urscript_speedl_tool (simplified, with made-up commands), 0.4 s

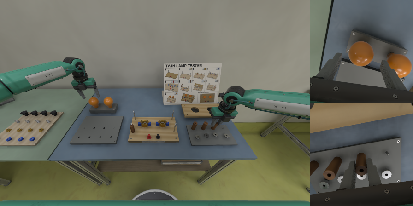R 352 493 360, 0 100 -1, 100 0 1, 21. L -418 422 530, 0 100 0, 99 0 17, 79. Base. Head 0 42. Camera 552, 0 67 74, 100 0 0

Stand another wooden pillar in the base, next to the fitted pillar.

right: speedl(in_tool([0.005, -0.030, -0.171, 0.00, 0.00, 0.00]), a=5)
right: rq_move(225)
left: speedl(in_tool([0.000, 0.000, 0.000, 0.00, 0.00, 0.00]), a=5)
left: rq_move(72)
set_base([0.000, 0.000, 0.000])
set_head([0.00, 0.00])
